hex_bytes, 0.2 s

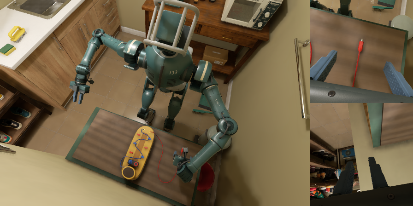R -479 867 434, -28 67 -69, 93 1 -38, 28. L 201 939 105, 18 86 47, 94 -1 -35, 89. Base. Camera 1040, 3 90 44, 100 -3 0

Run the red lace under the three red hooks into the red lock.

800800800800800800BED8107F19158187E180C8EE800800800
